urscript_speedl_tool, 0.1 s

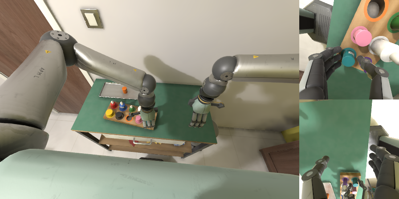R 236 549 269, 0 100 -1, -9 -2 -100, 105, tips 0 -62 145, 23 60 147, 0 60 147, -23 60 147. L -10 629 270, 1 100 -1, -16 1 99, 41, tips 0 30 145, 23 -28 147, 0 -29 147, -23 -28 147. Base. Head 5 56. Camera 1490, 0 83 56, 100 0 0

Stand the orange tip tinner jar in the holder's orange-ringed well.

speedl(in_tool([0.000, 0.000, 0.000, 0.00, 0.00, 0.00]), a=5) # right
rq_move(42) # right
set_thumb([0.000, 0.000, 0.000]) # right
set_index([0.000, 0.000, 0.000]) # right
set_middle([0.000, 0.000, 0.000]) # right
set_ring([0.000, 0.000, 0.000]) # right
speedl(in_tool([0.000, -0.002, -0.085, 0.00, 0.00, 0.00]), a=5) # left
rq_move(173) # left
set_thumb([0.000, 0.000, 0.000]) # left
set_index([0.000, 0.000, 0.000]) # left
set_middle([0.000, 0.000, 0.000]) # left
set_ring([0.000, 0.000, 0.000]) # left
set_base([0.000, 0.000, 0.00])
set_head([0.00, 0.00])
